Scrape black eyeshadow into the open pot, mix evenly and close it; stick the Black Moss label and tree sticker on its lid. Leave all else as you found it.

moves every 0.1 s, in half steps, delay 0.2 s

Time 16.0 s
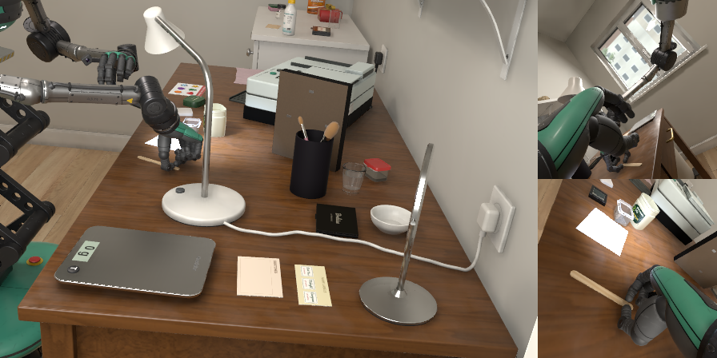C524 R458631555500600500550500587000t518535606i519555607m506543571r490540563l479539557e373570500 L413598593508557418502582557024t515473624i524434626m506434626r490460566l479461559e346596695

R500498500m500500497r500501497l500501498 L501500498
R500490500 L505502496
R500480500m500500497l500501498 L508504493
R500468500m500501498r499501499 L509506492
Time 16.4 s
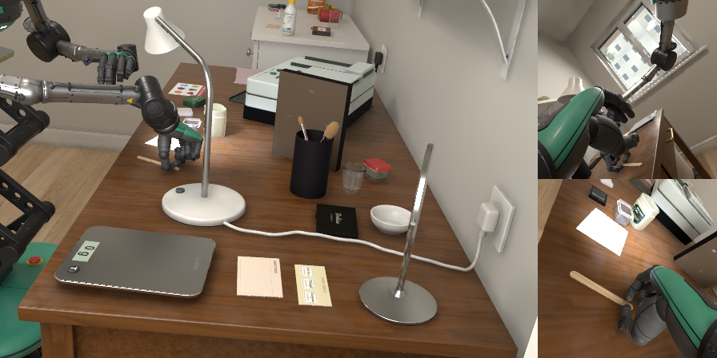C524 R458631555500600500550500587000t517535606i519555608m506544568r491540560l479540554e373570500 L413598593508557418502582557024t515473624i524434626m506434626r490460566l479461559e346596695

R496462502503498499500 L509506492
R491460508505496499500 L508506493
R484464516511490497500 L507504492
R478474522519484495500 L508504491
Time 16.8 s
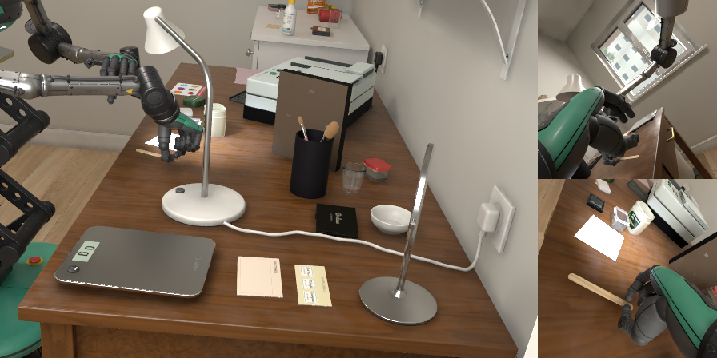C524 R458625555500600501549499587000t517535606i519555608m506544565r490541558l478541552e373568498 L415599591508557418502582557024t515473624i524434626m506434626r490460566l479461559e348597693

R477480524524482495500 L509504492
R475484527525482493500 L509504492
R474484529525482493500 L507506492
R474484529525480493500 L507506492
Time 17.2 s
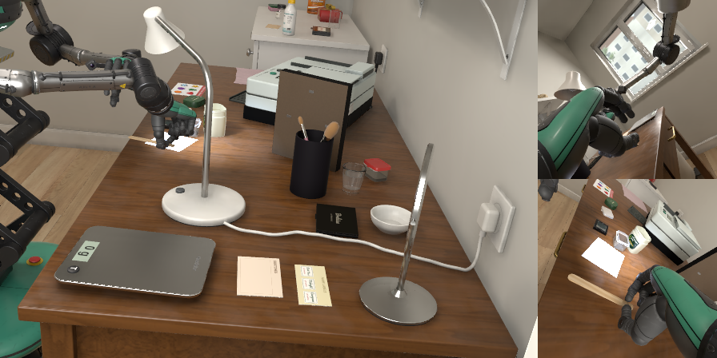C524 R453618560503599513540487591000t517535606i519555608m506544565r490541558l478541552e370568496 L417600590508557418502582557024t515473624i524434626m506434626r490460566l479461559e349598691

R474484529525480493500 L508504493
R474486529525480493500 L509504492
R475486527524480495500 L507504492
R475486527524480495500 L504502498
